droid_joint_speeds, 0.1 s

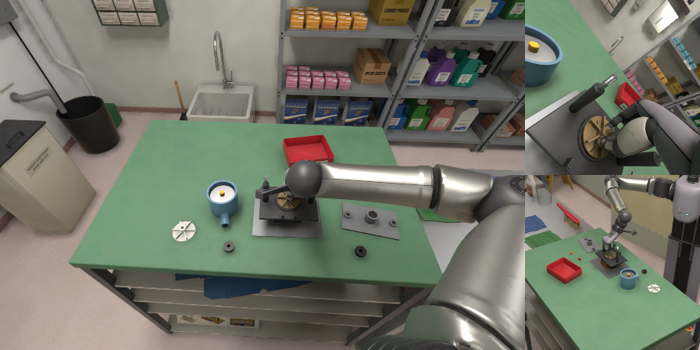R joints 104 73 63 123 -132 -69 85, 477 -250 86, 0 0 -100, 91 -41 0, 6, tips 13 26 105, 13 50 106, 6 37 55, -8 34 49. Torso joints 828. Base. Head -22 48. Camera 124 -32 619, 62 -25 -74, -38 -93 0

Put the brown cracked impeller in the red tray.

[0.07, 0.02, 0.03, 0.03, 0.08, -0.06, -0.05, 1.00, 0.000, 0.000, 0.000, 0.000, 0.000, 0.000, 0.000, 0.000, 0.000, 0.000, 0.000, 0.000, 0.000, 0.000, 0.000, 0.00, 0.00, 0.00]
